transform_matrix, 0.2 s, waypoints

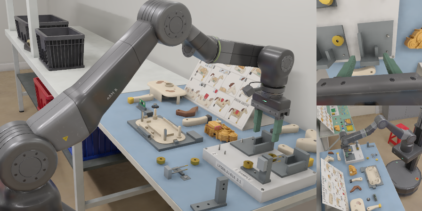R 700 -275 88, 0 0 -100, 38 93 0, 67. Base. Camera -289 -642 545, 73 58 -36, 63 -77 3
matrix: -0.926 0.378 -0.003 0.700 0.378 0.926 -0.002 -0.275 0.002 -0.003 -1.000 0.088; gripper: 0.067
base: 0.000 0.000 0.000

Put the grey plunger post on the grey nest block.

matrix: -0.926 0.378 -0.007 0.692 0.378 0.926 -0.001 -0.276 0.006 -0.004 -1.000 0.132
base: 0.000 0.001 -0.001
